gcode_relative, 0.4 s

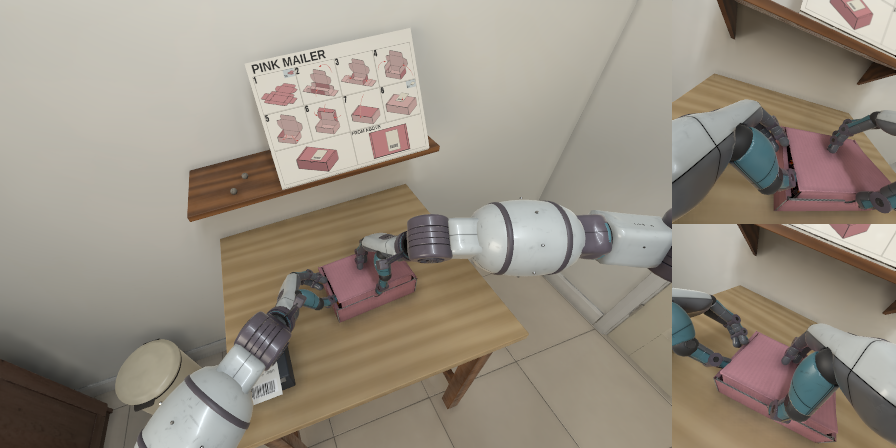R 717 -50 882, -5 23 -97, 100 9 -3, 78, tips 22 14 153, 29 104 154, 7 122 153. L 733 74 864, 12 -75 -65, -97 -21 6, 44, tips 22 -26 153, 31 -89 155, 6 -90 154. Base. Camera 293 122 1551, 68 -16 -71, -33 -94 -11

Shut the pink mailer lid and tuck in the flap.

T1 G91 G1 X-0.2 Y0.1 Z-0.4 A0.2 B0.4 C0.0 S67.0
T1 M100 (index) 0.2 -1.0 -0.3
T1 M100 (middle) -0.1 -1.3 0.0
T2 G91 G1 X-3.6 Y20.3 Z27.1 A1.8 B-1.0 C-0.8 S38.3
T2 M100 (thumb) 0.1 -5.8 -0.4
T2 M100 (index) 0.3 2.6 -0.3
T2 M100 (middle) 0.0 2.4 0.0
M100 (base) -0.3 0.0 0.0
